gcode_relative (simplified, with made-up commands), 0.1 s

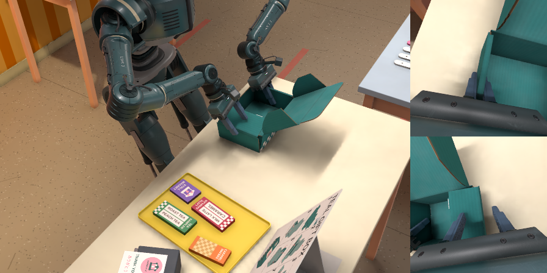R 422 -130 104, 48 17 -86, 7 -98 -16, 60. L 422 120 31, 52 1 -85, 0 -100 -1, 9. Base. Camera 1030 -1201 1179, -42 61 -68, 84 55 -3

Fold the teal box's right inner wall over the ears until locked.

T1 G91 G1 X-0.2 Y7.5 Z-9.6 A-2.0 B-0.5 C-1.0 S58.0
T2 G91 G1 X0.0 Y0.0 Z0.0 A0.0 B0.0 C0.0 S0.4
